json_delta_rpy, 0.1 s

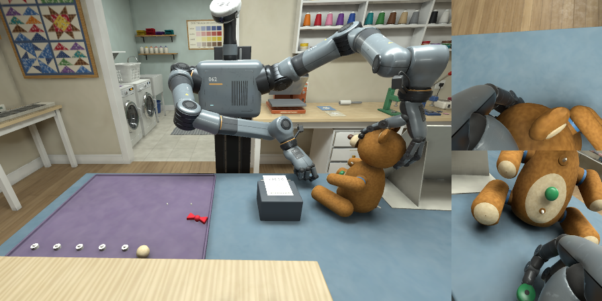R 347 314 12, -16 18 -97, 87 50 -5, 8, tips 17 29 108, 25 61 109, 6 45 64, -14 43 57. L 502 466 218, -39 -42 -82, -55 -61 57, 96, tips 18 13 121, 29 -105 123, 6 -107 124, -17 -97 121. Base. Camera 1102 101 469, -90 -11 -42, -11 99 -2

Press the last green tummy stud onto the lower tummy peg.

{"right": {"position": {"x": 4.3, "y": -16.6, "z": 6.4}, "rotation": {"roll": -1.6, "pitch": -1.5, "yaw": -0.3}, "grip": 0.00, "middle": {"middle_x": 0.0, "middle_y": 0.0, "middle_z": 1.6}, "ring": {"ring_x": -0.1, "ring_y": -1.1, "ring_z": 1.0}}, "left": {"grip": 0.92}}
